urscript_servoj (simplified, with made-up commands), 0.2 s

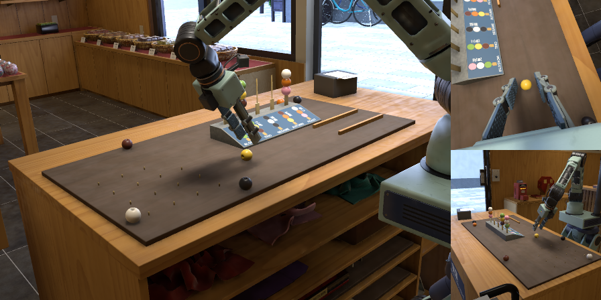R joints -43 37 -14 91 -21 70 127, 492 142 87, 2 -53 -85, -100 -4 0, 41. Torso joints 300. Base. Camera -357 881 468, 73 -58 -35, -63 -77 -5
servoj([-0.7455, 0.6423, -0.2521, 1.5812, -0.3609, 1.2299, 2.2233])
rq_move(179)
set_torso([0.300])
set_base([0.000, 0.000, 0.0000])

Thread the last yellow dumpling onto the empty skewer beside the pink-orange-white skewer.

servoj([-0.8464, 0.7910, -0.2978, 1.4821, -0.4569, 1.3686, 2.3198])
